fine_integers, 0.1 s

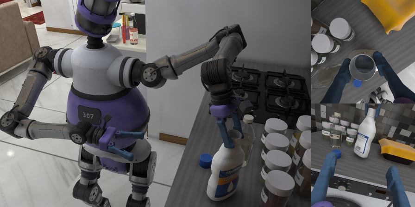R 330 290 150, -5 100 -7, 100 5 0, 100. L 325 606 266, 17 38 -91, 91 -41 0, 42. Camera 969 578 787, -79 -27 -55, -32 95 0
33047,28961,14982,-12233,-12863,-11383,10000,32469,60590,26631,-24075,-15518,-5213,4157

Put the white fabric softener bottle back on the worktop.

33000,28971,14987,-12212,-12874,-11388,10000,32485,62977,26548,-23722,-15826,-5307,3215
